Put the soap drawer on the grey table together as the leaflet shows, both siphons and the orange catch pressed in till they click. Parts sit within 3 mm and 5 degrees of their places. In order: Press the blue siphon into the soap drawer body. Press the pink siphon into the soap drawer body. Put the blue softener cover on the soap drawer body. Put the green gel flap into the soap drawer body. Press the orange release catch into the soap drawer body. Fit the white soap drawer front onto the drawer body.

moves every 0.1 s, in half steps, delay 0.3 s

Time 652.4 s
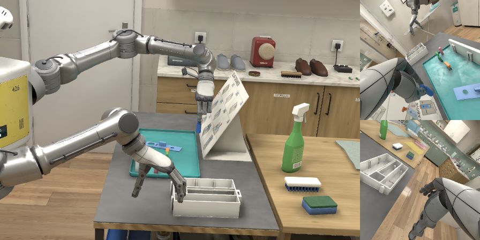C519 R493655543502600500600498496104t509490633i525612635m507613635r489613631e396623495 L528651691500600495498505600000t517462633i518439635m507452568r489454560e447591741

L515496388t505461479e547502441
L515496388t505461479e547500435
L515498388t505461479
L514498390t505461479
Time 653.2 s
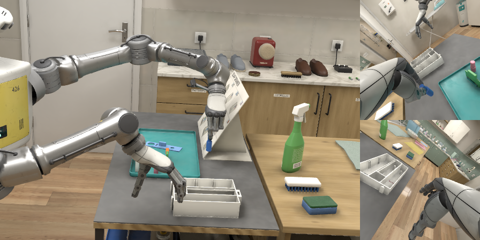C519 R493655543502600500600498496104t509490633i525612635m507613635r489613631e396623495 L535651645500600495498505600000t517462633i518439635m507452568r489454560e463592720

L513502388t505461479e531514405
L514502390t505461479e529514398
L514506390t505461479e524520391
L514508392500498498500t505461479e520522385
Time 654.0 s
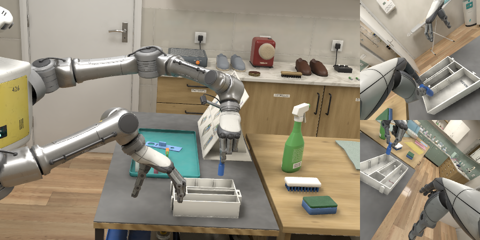C519 R493655543502600500600498496104t509490633i525612635m507613635r489613631e396623495 L543652599499600495497505600000t517462633i518439635m507452568r489454560e476596683

L499516494t506461479
L498508501t506461479
Lt506461479
Lt506461479
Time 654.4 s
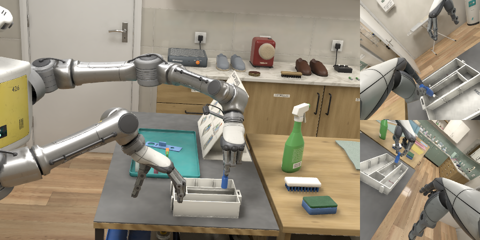C519 R493655543502600500600498496104t509490633i525612635m507613635r489613631e396623495 L544657589500600495497505600000t517462633i518439635m507452568r489454560e477599669

Lt506461479
Lt506461479
Lt506461479
Lt506461479
Lt506461479
Lt506461479
Lt506461479
L495496503t506461479
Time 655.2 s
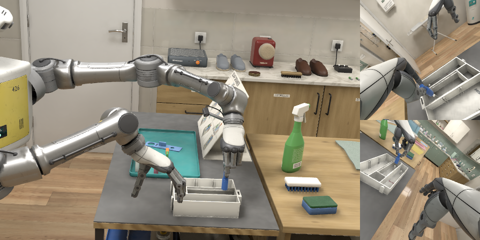C519 R493655543502600500600498496104t509490633i525612635m507613635r489613631e396623495 L544658589500600495497505600000t517462633i518439635m507452568r489454560e477600669

Lt506461479
Lt506461479
Lt506461479
L496498501t506461479
L496500501t506461479
L496508501498500500500t506461479
L496516501498500501500t506461479
L498520501t506461479
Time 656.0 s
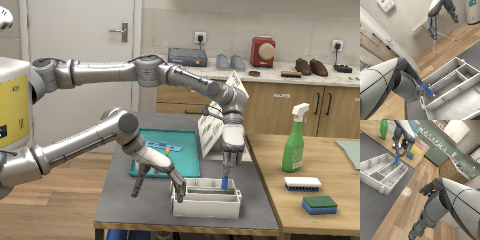C519 R493655543502600500600498496104t509490633i525612635m507613635r489613631e396623495 L544658589500600495497505600000t517462633i518439635m507452568r489454560e477600669

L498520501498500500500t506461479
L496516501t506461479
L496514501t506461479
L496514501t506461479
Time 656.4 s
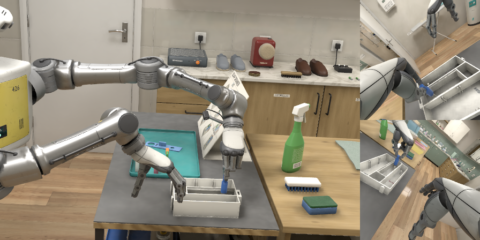C519 R493655543502600500600498496104t509490633i525612635m507613635r489613631e396623495 L544662589500600494497506600000t517462633i518439635m507452568r489454560e477602669

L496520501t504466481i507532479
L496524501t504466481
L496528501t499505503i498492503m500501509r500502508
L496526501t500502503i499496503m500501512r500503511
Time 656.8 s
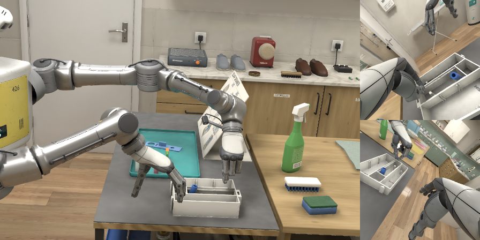C519 R492655543502600500600498496104t509490633i525612635m507613635r489613631e396623495 L544665589500600493497507600000t518455631i519446632m507452568r489454560e477605670

L496520501t500500502i499498502e500514482
L496516501t500496501i500502501
L496514499t501490497i502510497
L496508499t503473488i505527487m500500497r500499497
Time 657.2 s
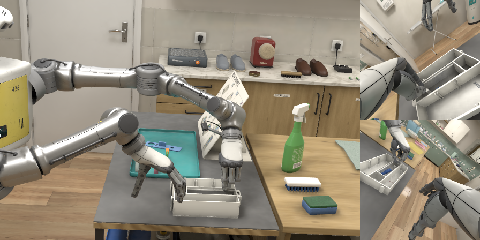C519 R493655543502600500600498496104t509490633i525612635m507613635r489613631e396623495 L544671589500600493497507600000t517458634i518442635m507453578r489457569e477608670

Lt504467484i507533482r500500497
Lt505477490i504523489m500500496r500500497
L496496501t503483492i503518492r500500498
L496484501t501496497i501504498m500500499r500500499
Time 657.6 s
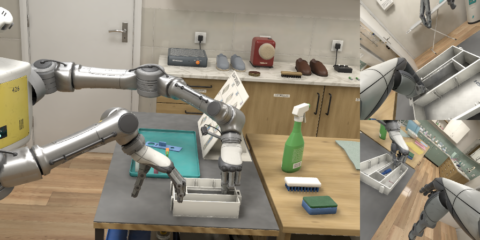C519 R493655543502600500600498496104t509490633i525612635m507613635r489613631e396623495 L544674589500600493497507600000t518454634i518444635m507453578r489456569e477609669

L494470501501496496500t497521500i499479502m500500503r500500502
L492464500503488488500t494535500i498467501m500500504r500500504
L487466501502478482500t494536500i498464500m500500504
L484476500503472478500t497522499i499478499
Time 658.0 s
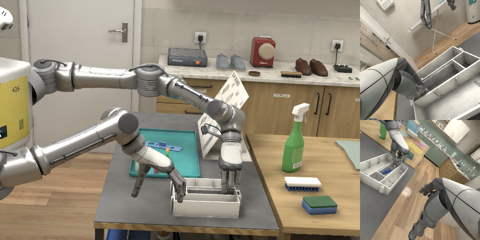C519 R493655543502600500600498496104t509490633i525612635m507613635r489613631e396623495 L544672589500600493497507600000t518456633i518443635m507453576r489456567e477609669

L482484498504470476500t499508499i500491499e485416513
L483492496506470477500i500498500
L486492497505472479500e476410461
L484492498507474481500i500501500e480436464
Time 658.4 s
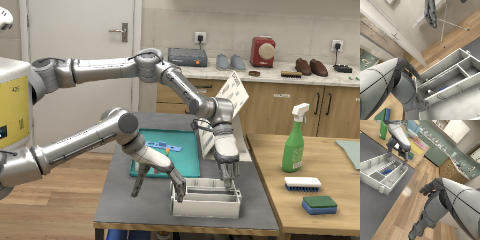C519 R492655543502600500600498496104t509490633i525612635m507613635r489613631e396623495 L543667589514599497481506598046t512492633i516406636m507453580r489456571e476598678

L480496499508474483500t500499501e493478486
L480500497508472485500e505516503
L486498497506470485500i500501500e508524500
L488496497508466485500t500499500
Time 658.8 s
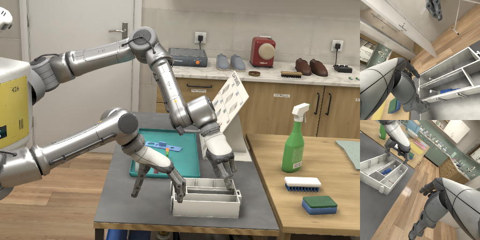C519 R492655543502600500600498496104t509490633i525612635m507613635r489613631e396623495 L541665589527596506463505593047t512492633i516406636m507453580r489456571e472579673

L487494495508464485500
L485496494509464488500
L485498494508464492500
L487498495507462496500
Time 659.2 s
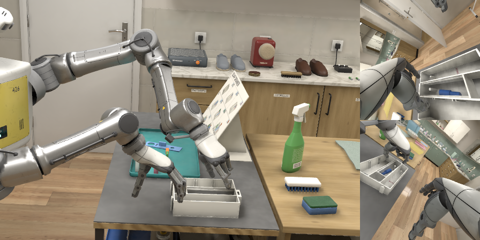C519 R493655543502600500600498496104t509490633i525612635m507613635r489613631e396623495 L539665589534592518444504582045t512491634i516407636m507453580r489456571e472581674

L488500497504460499500
L488500497502460500500e493502443
L488502499500462502500e492502447
L488500499497462503500
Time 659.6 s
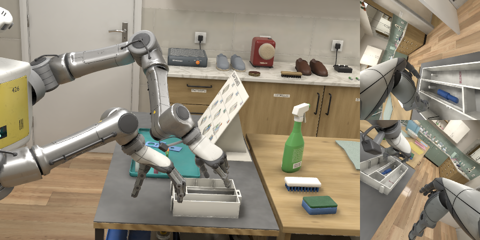C519 R492655543502600500600498496104t509490633i525612635m507613635r489613631e396623495 L536665588532590531424504565045t512491634i516407636m507453580r489456571e472581666

L489502502493462504500
L490502500490462506500
L489504502488464505500
L489506502486464505500
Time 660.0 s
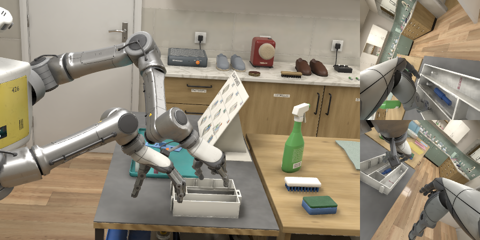C519 R492655543502600500600498496104t509490633i525612635m507613635r489613631e396623495 L534666588520591537409504542045t512491634i516407636m507453580r489456571e470580657

L489508503485464504500
L491508504485468503500e501514486
L491506504485474501500e501510488
L491506502489480502500
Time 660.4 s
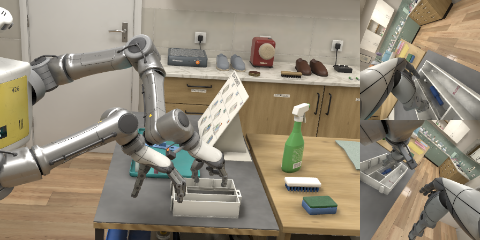C519 R492655543502600500600498496104t509490633i525612635m507613635r489613631e396623495 L532667588508595532401503516045t512491634i516407636m507453580r489456571e470582653

L493506502494486501500
L498504501496492501500
hold
hold
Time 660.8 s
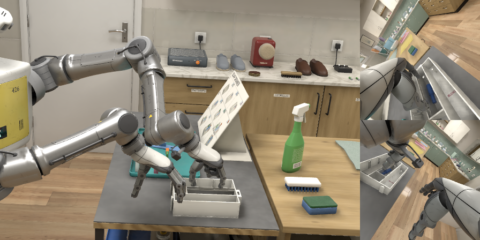C519 R492655543502600500600498496104t509490633i525612635m507613635r489613631e396623495 L530669588501597524400502498045t512491634i516407636m507453580r489456571e471584652

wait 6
L500500502
hold
hold
hold
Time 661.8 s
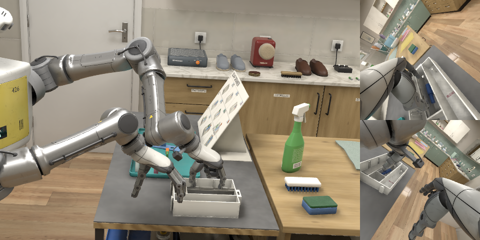C519 R492655543502600500600498496104t509490633i525612635m507613635r489613631e396623495 L530670588501597522400502496045t512491634i516407636m507453580r489456571e471584652

L501510506t500499500
L502524509500498498500t501496500i500503499
L502534511
L500534508i500503500
L498528508t500493500i500508500m500500499
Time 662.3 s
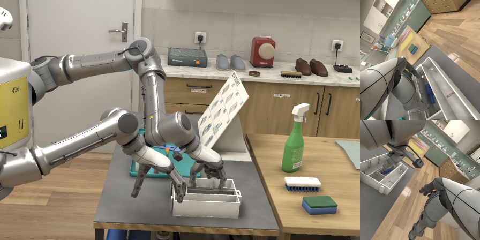C519 R492655543502600500600498496104t509490633i525612635m507613635r489613631e396623495 L530671588501597522400502496045t512491634i516407636m507453580r489456571e471585652

L496522507t500501500i500501500m499500500
L497514505t500498500i500504500
L497510505t500502500i500497500
L495504503t500501500
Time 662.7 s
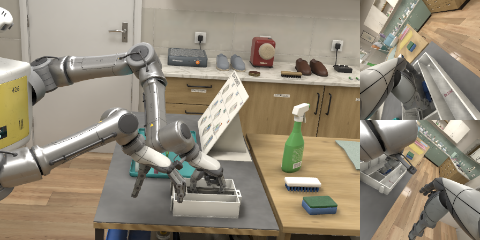C519 R493655543502600500600498496104t509490633i525612635m507613635r489613631e396623495 L531678589501597523400502495038t513486634i516412635m507453580r489456571e472589652

L493500502
L491498502e499502494
L489498502e498498493
hold
